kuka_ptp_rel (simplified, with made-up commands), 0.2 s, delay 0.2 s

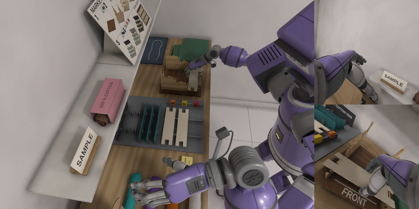R joints -19 41 48 92 67 -54 -24, 259 -600 59, 2 -1 -100, 97 -24 2, 54, tips 15 11 124, 24 81 126, 7 81 125, -10 42 56. L joints 74 34 -13 126 24 -96 82, 551 206 518, 70 -46 -55, -68 -66 -31, 96, tips 15 12 123, 21 -106 124, 4 -106 125, -13 -107 122. Torso joints 486. Base. Camera 525 405 1026, -1 -63 -77, -100 7 -5

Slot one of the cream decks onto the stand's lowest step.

R: PTP_REL {A1 -0.88, A2 0.29, A3 1.23, A4 1.71, A5 -0.06, A6 -1.15, A7 1.38}
R: GRIP(68.7)
R: SET_thumb({thumb_x 0.0, thumb_y -3.9, thumb_z 0.0})
R: SET_index({index_x 0.0, index_y 4.3, index_z 0.1})
R: SET_middle({middle_x 0.0, middle_y 4.5, middle_z 0.0})
R: SET_ring({ring_x 0.0, ring_y -0.6, ring_z 3.8})
